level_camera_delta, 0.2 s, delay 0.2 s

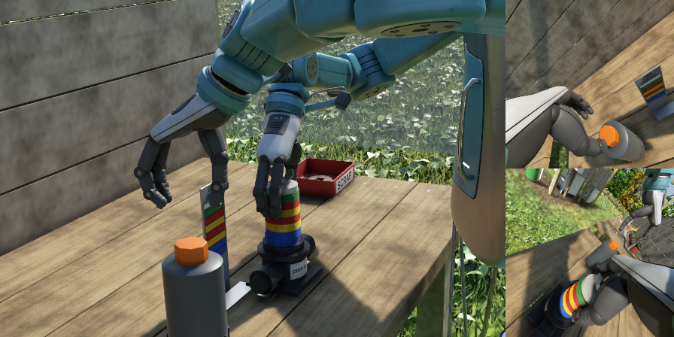R 26 376 1030, -1 100 -1, -41 -2 -91, 55, tips 14 10 124, 21 80 125, 4 79 125. L -93 285 819, 0 100 0, 95 0 -30, 52, tips 15 -13 124, 21 -80 126, 4 -80 125. Base. Camera 509, -1 30 96, 100 5 0

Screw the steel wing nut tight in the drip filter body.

R500500500500500500504t501500500i500503500m500504500 L500500500500500500499t500500500i500500500m500500500 B500500500
